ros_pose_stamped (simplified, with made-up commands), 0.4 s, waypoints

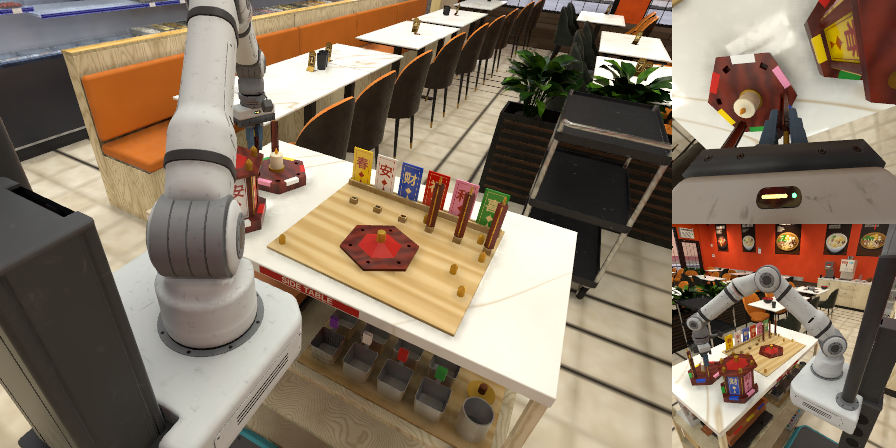R 586 317 1026, 0 0 -100, -93 36 0, 13. Base. Camera -255 -366 1528, 73 36 -58, 48 -88 6
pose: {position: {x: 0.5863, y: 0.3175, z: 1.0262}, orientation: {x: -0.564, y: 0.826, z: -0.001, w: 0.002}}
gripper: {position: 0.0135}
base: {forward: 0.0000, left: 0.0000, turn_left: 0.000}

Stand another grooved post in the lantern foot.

pose: {position: {x: 0.5861, y: 0.3177, z: 1.0260}, orientation: {x: -0.564, y: 0.826, z: -0.001, w: 0.002}}
gripper: {position: 0.0285}
base: {forward: -0.0001, left: 0.0000, turn_left: 0.000}
